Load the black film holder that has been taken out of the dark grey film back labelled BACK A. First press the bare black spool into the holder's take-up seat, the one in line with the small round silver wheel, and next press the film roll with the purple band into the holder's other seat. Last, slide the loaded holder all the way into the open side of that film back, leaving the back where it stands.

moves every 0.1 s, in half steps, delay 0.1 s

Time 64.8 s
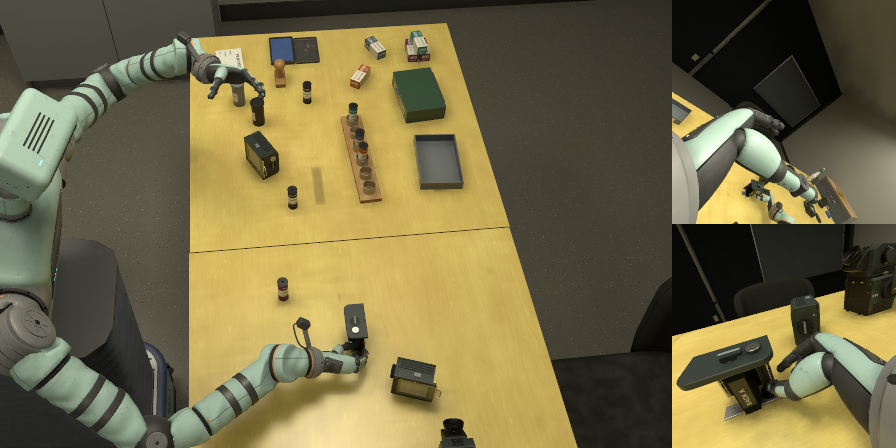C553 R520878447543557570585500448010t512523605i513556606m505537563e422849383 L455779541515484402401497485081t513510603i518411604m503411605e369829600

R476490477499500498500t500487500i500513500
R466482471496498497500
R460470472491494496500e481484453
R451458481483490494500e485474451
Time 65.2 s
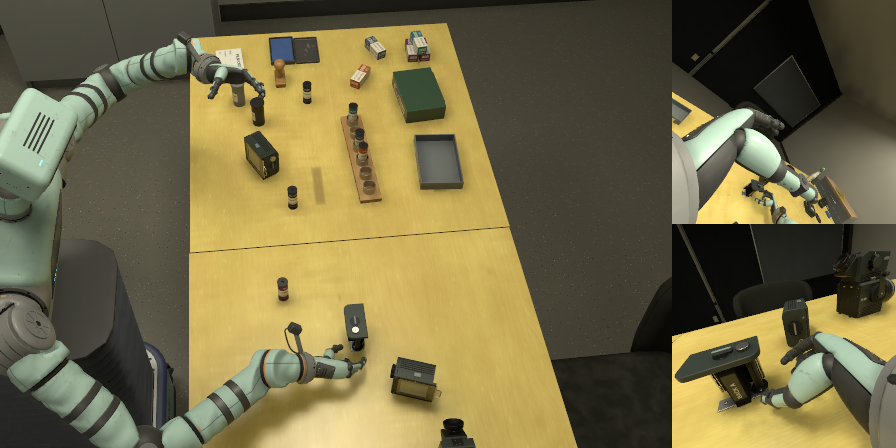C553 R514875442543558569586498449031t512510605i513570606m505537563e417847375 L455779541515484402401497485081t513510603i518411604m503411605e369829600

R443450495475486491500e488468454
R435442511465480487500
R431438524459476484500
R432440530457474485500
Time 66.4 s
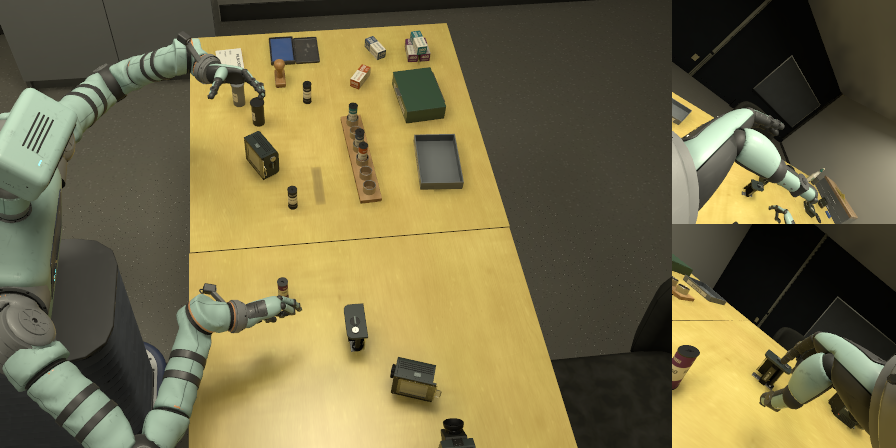C553 R480855457544587521585452523032t512509605i513570606m505537563e425830370 L455779541515484402401497485081t513510603i518411604m503411605e369829600

R459496541457476485500e530490538
R459496541457474485500e529490541
R461500542457474485500e530492545
R464502543457476485500e528492551
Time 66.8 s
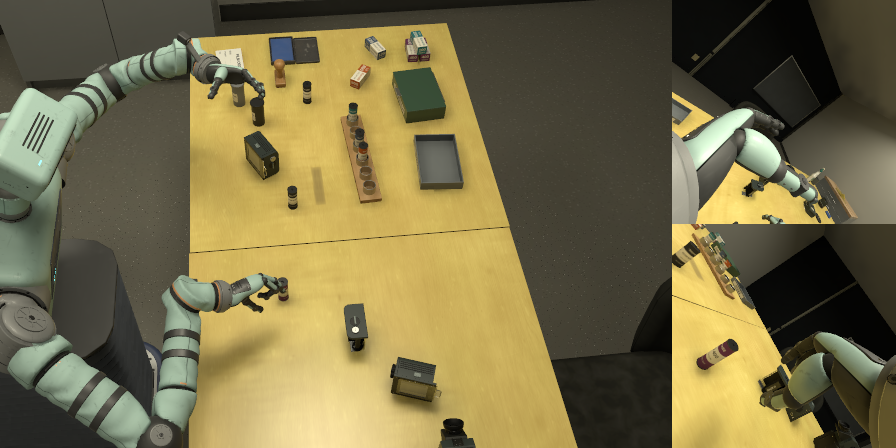C553 R472855465551586503573454550032t512509605i513570606m505537563e430829377 L455779541515484402401497485081t513510603i518411604m503411605e369829600

R469508542457476485500e525492555
R474518544456476483500e525494557
R480526547457476485500
R488532548457476485500
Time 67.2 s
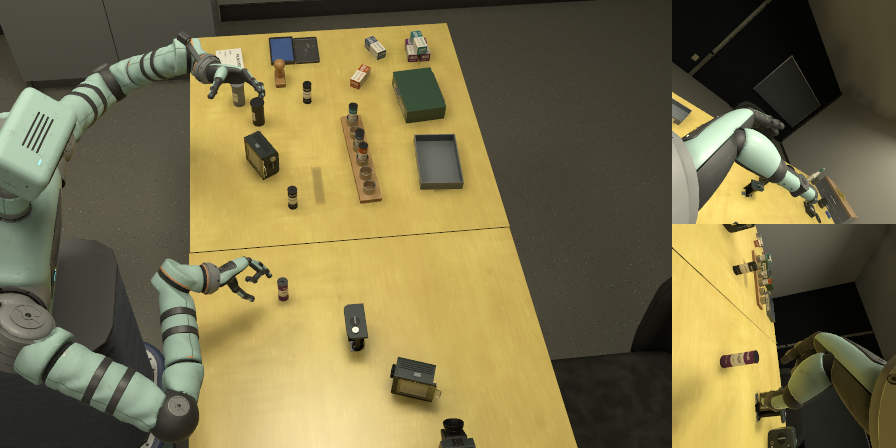C553 R466858476564575484554470579032t512509605i513570606m505537563e437828392 L455779541515484402401497485081t513510603i518411604m503411605e369829600

R489536547457476485500
R492534543463478486500
R494528535469482490500e510490552
R495520523478488494500e507488537
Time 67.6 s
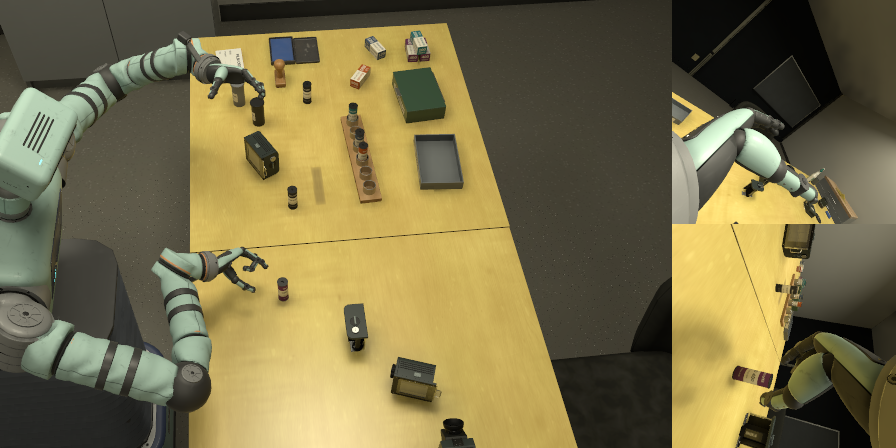C553 R464865485575562476538489592032t512509605i513570606m505537563e439828402 L455779541515484402401497485081t513510603i518411604m503411605e369829600

R494510515486492496500
R497502506
hold
R498498496500500500500
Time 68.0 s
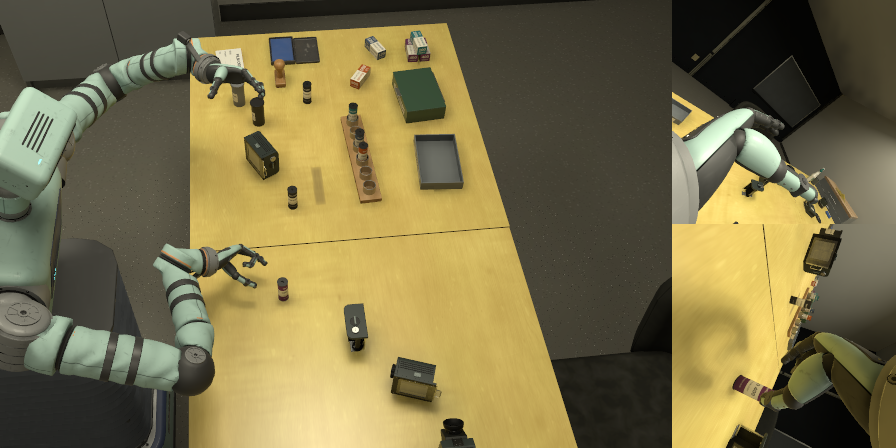C553 R464868489579556474532500595032t512509605i513570606m505537563e440826408 L455779541515484402401497485081t513510603i518411604m503411605e369829600

hold
R499498498
R505500497
R512506493
R522514490
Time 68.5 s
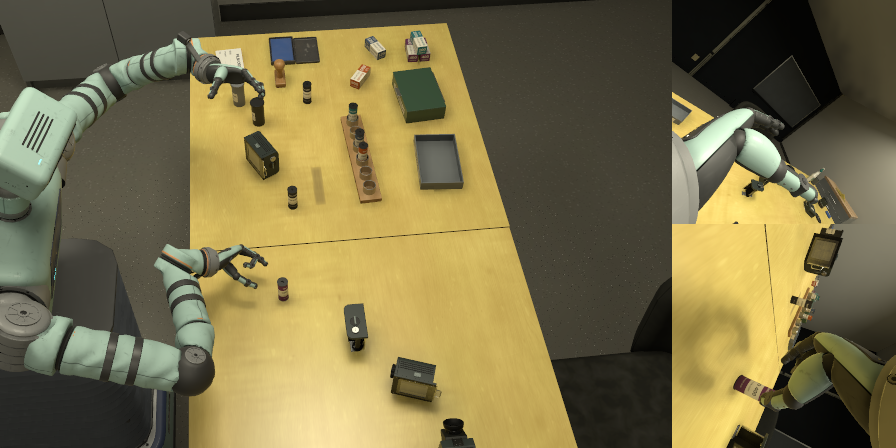C553 R465869488579556474532500595032t512509605i513570606m505537563e440826408 L455779541515484402401497485081t513510603i518411604m503411605e369829600

R531522485500498500500
R537526484
R537524484
R530518488
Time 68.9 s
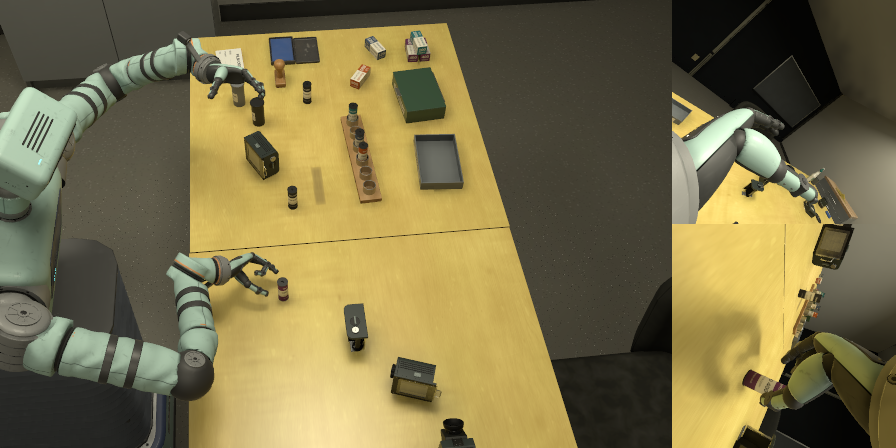C553 R472874486579556474531500595032t512509605i513570606m505537563e440826405 L455779541515484402401497485081t513510603i518411604m503411605e369829600

R522514490
R514508492
R509502495500500500500
hold
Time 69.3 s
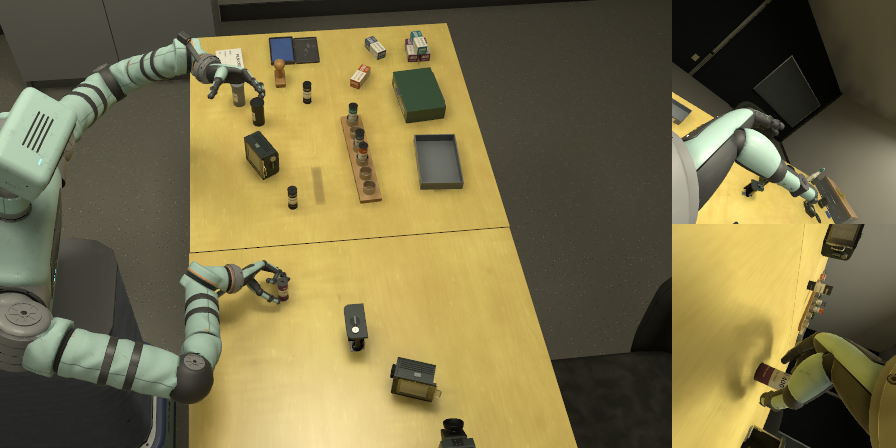C553 R477878484579556474531500595032t512509605i513570606m505537563e440826404 L455779541515484402401497485081t513510603i518411604m503411605e369829600

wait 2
Rt500504500i500497500
hold
Rt500505500i500496500
Rt500504500i500495500
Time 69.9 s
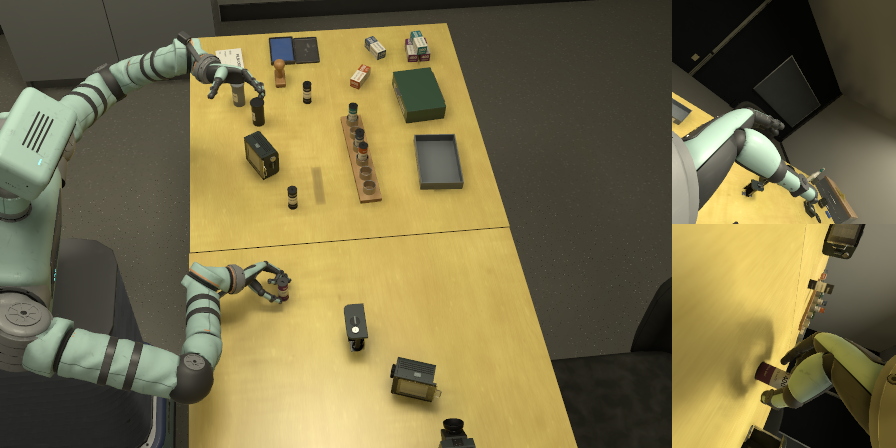C553 R478878484579556474531500595027t512512605i513567606m505537563e440826404 L455779541515484402401497485081t513510603i518411604m503411605e369829600

Rt500504500i500495500
Rt500504500i500494500
Rt500505500i500494500
Rt500505500i500493500
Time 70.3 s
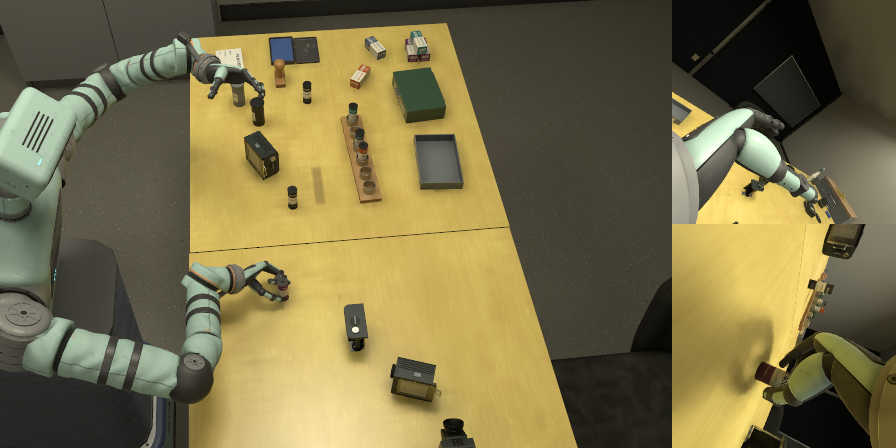C553 R478878484579556474531500595020t513516605i513562606m505537563e440826404 L455779541515484402401497485081t513510603i518411604m503411605e369829600

Rt500505500i500493500
Rt500506500i500493500
Rt500506499i500493499
Rt500504499i500495499
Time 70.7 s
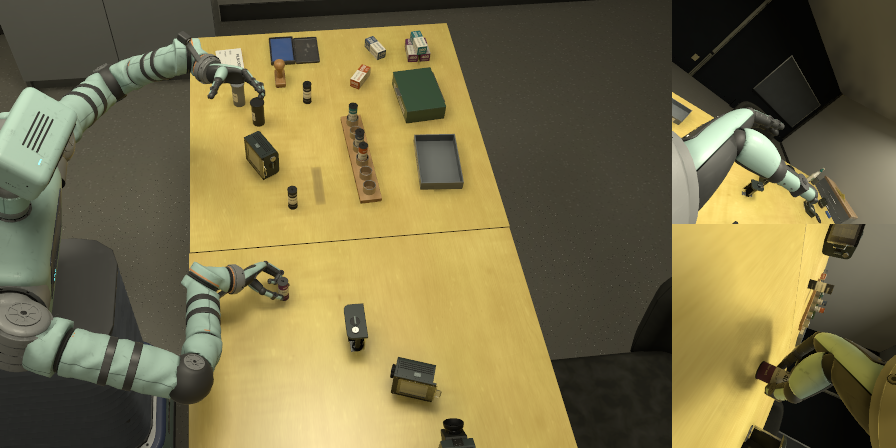C553 R478878484579556474531500595012t513521605i513555606m505537563e440826404 L455779541515484402401497485081t513510603i518411604m503411605e369829600

Rt500507498i501491497m500500498
Rt501512497i502488496m500500497
hold
Rm500500497
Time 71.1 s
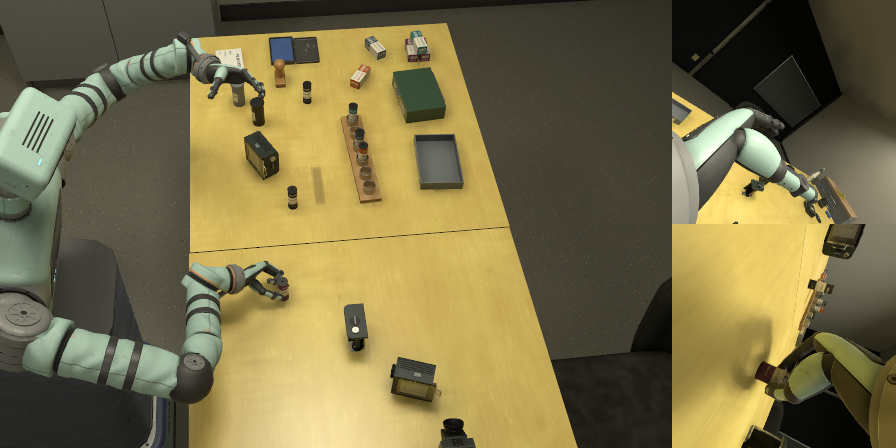C553 R478878484579556474531500595011t513521605i513553605m506537559e440826404 L455779541515484402401497485081t513510603i518411604m503411605e369829600

Rt501512497
Rm500500497
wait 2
Rm500500497
R498498496e504494503
hold
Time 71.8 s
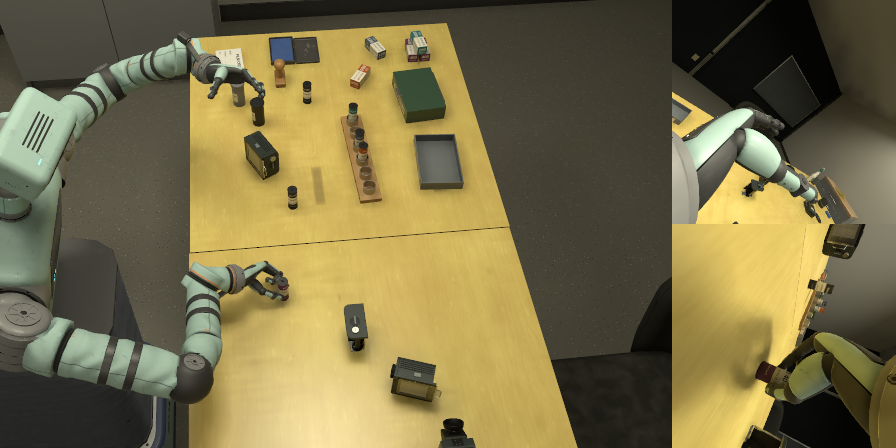C553 R478878484579556474531500595011t513522605i513554606m506537556e440826404 L455779541515484402401497485081t513510603i518411604m503411605e369829600

Rm500501498
hold
hold
R499492498
R501488497500502500500
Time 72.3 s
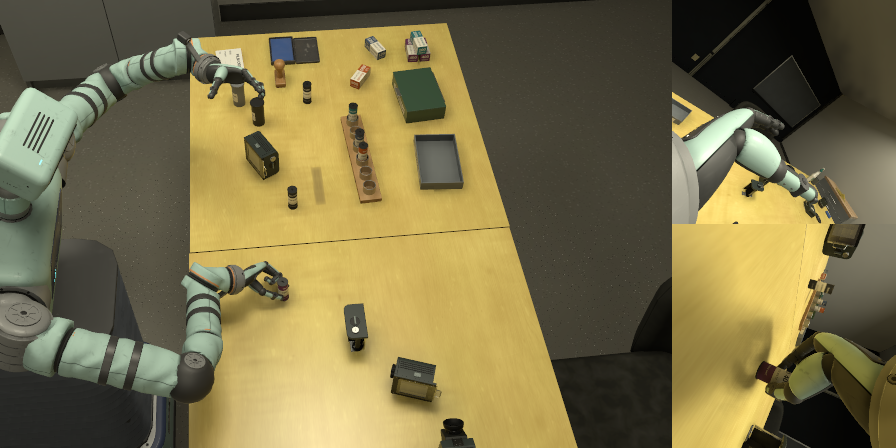C553 R478878484579556474531500595012t513522605i513554606m506538553e440825404 L455779541515484402401497485081t513510603i518411604m503411605e369829600

R509484491500506500500
R517482486500512500500
R529486477500520500500
R541490471502526499500
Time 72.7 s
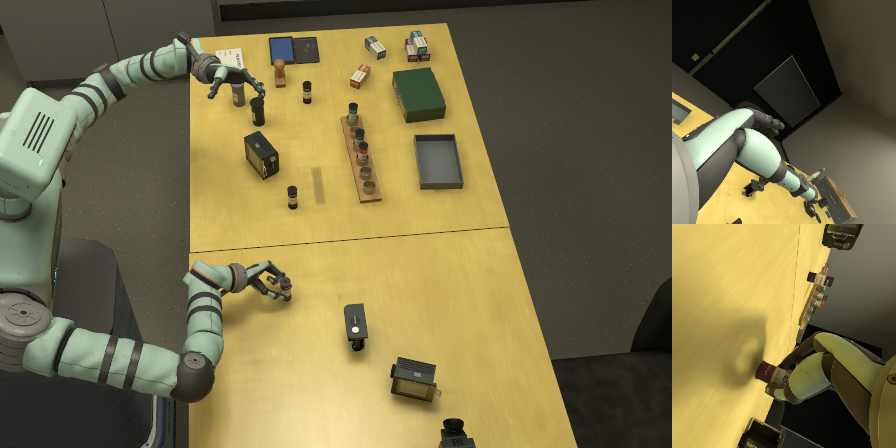C553 R481875482576556469538500593012t513522605i513554606m506538553e440824404 L455779541515484402401497485081t513510603i518411604m503411605e369829600

R550492466502532499500
R555496463502534499500e500504516
R555498463502534499500e500502521
R552498462499532498500
